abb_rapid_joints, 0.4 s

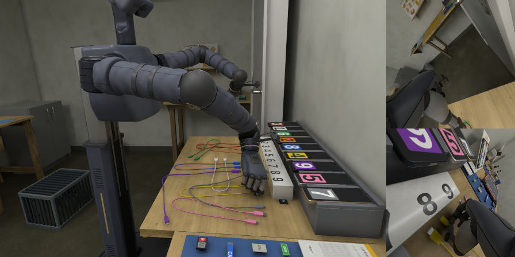R joints 84 16 -119 83 -109 90 -45, 522 -149 -2, -20 -2 -98, 42 -91 -7, 0, tips 18 39 106, 19 53 107, 7 44 63, -10 41 57, -22 41 52. L joints 113 63 -130 112 -94 106 -28, 389 413 144, -18 -7 -98, 34 -94 0, 71, tips 15 12 123, 15 -104 124, 6 -43 74, -10 -40 67, -21 -39 60. Torso joints 701. Base. Camera 535 -877 432, -26 93 -28, 97 25 -5
T_ROB_R: MoveAbsJ [84.1,15.8,-118.9,82.6,-108.9,89.7,-45.1], vmax, fine, tool0;
T_ROB_R: g_MoveTo 0.0;
T_ROB_R: Set_thumb [18.1,38.8,106.0];
T_ROB_R: Set_index [19.1,53.2,107.3];
T_ROB_R: Set_middle [6.9,44.3,63.2];
T_ROB_R: Set_ring [-9.7,41.1,56.8];
T_ROB_R: Set_little [-21.5,41.1,51.6];
T_ROB_L: MoveAbsJ [112.6,62.8,-129.8,111.5,-94.4,105.8,-28.5], vmax, fine, tool0;
T_ROB_L: g_MoveTo 70.9;
T_ROB_L: Set_thumb [15.1,12.3,123.0];
T_ROB_L: Set_index [15.3,-104.0,124.3];
T_ROB_L: Set_middle [6.1,-43.3,74.4];
T_ROB_L: Set_ring [-9.8,-39.7,66.5];
T_ROB_L: Set_little [-21.3,-39.0,59.5];
Set_torso [701.4];
Set_base [0.0,0.0,0.0];

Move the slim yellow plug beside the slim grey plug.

T_ROB_R: MoveAbsJ [85.7,15.3,-118.9,83.7,-107.9,93.2,-42.7], vmax, fine, tool0;
T_ROB_R: Set_thumb [22.1,64.7,85.9];
T_ROB_R: Set_index [25.0,29.1,88.1];
T_ROB_R: Set_middle [6.9,44.6,63.2];
T_ROB_R: Set_ring [-10.2,43.5,55.5];
T_ROB_R: Set_little [-21.0,40.7,51.9];
T_ROB_L: MoveAbsJ [112.6,62.9,-129.8,111.6,-94.4,105.8,-28.5], vmax, fine, tool0;
T_ROB_L: g_MoveTo 71.5;
T_ROB_L: Set_thumb [15.1,12.0,123.1];
T_ROB_L: Set_index [15.8,-105.7,124.1];
T_ROB_L: Set_middle [6.2,-43.3,74.3];
T_ROB_L: Set_ring [-9.9,-39.4,67.3];
T_ROB_L: Set_little [-21.1,-39.0,59.4];
Set_base [0.2,0.0,0.0];
